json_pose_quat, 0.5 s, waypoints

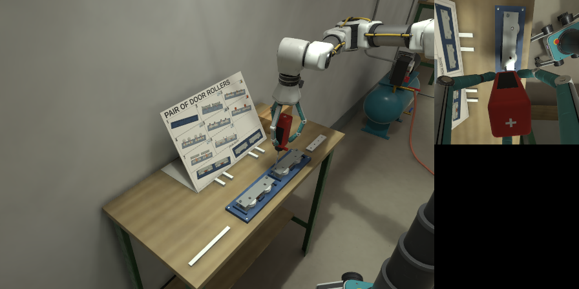R 476 -168 172, 1 2 -100, -54 84 1, 44, tips 0 -29 199, 28 12 199, -22 14 199. Base. Camera 490 732 801, 17 -78 -60, -98 -21 -1
{"arm": {"position": [0.476, -0.168, 0.172], "rotation": [0.007, -0.284, 0.959, 0.006], "gripper": 0.044, "thumb": [0.000, -0.029, 0.199], "index": [0.028, 0.012, 0.199], "middle": [-0.022, 0.014, 0.199]}, "base": [0.000, 0.000, 0.000]}

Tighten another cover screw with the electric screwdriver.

{"arm": {"position": [0.477, -0.169, 0.173], "rotation": [0.007, -0.339, 0.941, 0.007], "gripper": 0.029, "thumb": [0.001, -0.011, 0.195], "index": [0.004, -0.002, 0.191], "middle": [-0.012, 0.000, 0.195]}}
